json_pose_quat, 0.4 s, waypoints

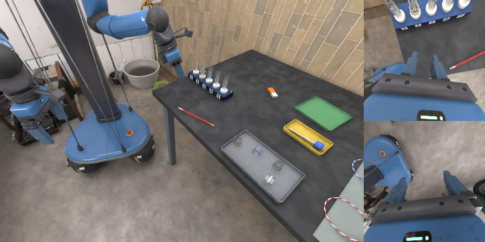R 458 24 86, 1 1 -100, 99 -13 1, 94. L 258 473 101, -7 34 -94, 100 3 -6, 36. Base. Camera 884 334 484, -66 16 -73, 23 97 0
{"right": {"position": [0.458, 0.024, 0.086], "rotation": [0.000, 0.753, 0.658, 0.009], "gripper": 0.094}, "left": {"position": [0.258, 0.473, 0.101], "rotation": [0.145, -0.689, -0.703, -0.098], "gripper": 0.036}, "base": [0.000, 0.000, 0.000]}

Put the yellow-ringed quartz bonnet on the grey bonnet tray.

{"right": {"position": [0.459, 0.025, 0.085]}, "left": {"position": [0.226, 0.548, 0.104], "rotation": [0.237, -0.526, -0.801, -0.158]}}
